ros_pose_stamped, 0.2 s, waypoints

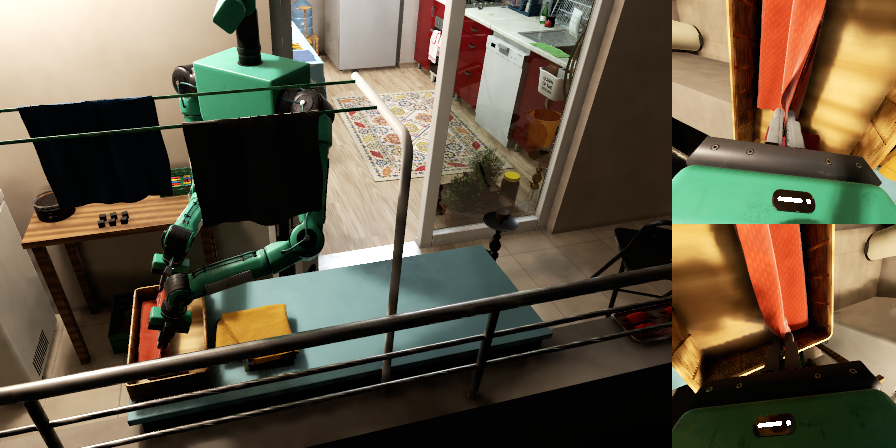R 520 -48 877, 29 -27 -92, 66 -64 39, 4. L 683 125 872, 28 -27 -92, -66 65 -39, 5. Base. Camera 1267 1081 2013, -69 -43 -58, -53 85 1
right_pose: {position: {x: 0.5202, y: -0.0476, z: 0.8770}, orientation: {x: 0.902, y: 0.383, z: 0.080, w: 0.185}}
right_gripper: {position: 0.0043}
left_pose: {position: {x: 0.6828, y: 0.1251, z: 0.8719}, orientation: {x: -0.379, y: 0.904, z: -0.181, w: 0.077}}
left_gripper: {position: 0.0050}
base: {forward: 0.0000, left: 0.0000, turn_left: 0.000}

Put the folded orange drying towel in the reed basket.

right_pose: {position: {x: 0.5102, y: -0.0373, z: 0.8620}, orientation: {x: 0.913, y: 0.387, z: 0.052, w: 0.121}}
right_gripper: {position: 0.0000}
left_pose: {position: {x: 0.6722, y: 0.1356, z: 0.8556}, orientation: {x: -0.384, y: 0.915, z: -0.117, w: 0.048}}
left_gripper: {position: 0.0062}
base: {forward: 0.0000, left: 0.0001, turn_left: 0.000}
